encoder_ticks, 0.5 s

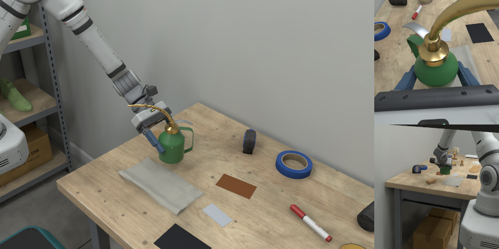R joints 43 33 115 -108 38 142, 412 -510 109, 2 -82 -57, -100 -3 0, 75. Torso joints 545. Camera -229 -1118 781, 63 54 -57, 67 -74 4
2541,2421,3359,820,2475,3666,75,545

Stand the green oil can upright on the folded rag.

2626,2445,3388,697,2473,3761,66,545
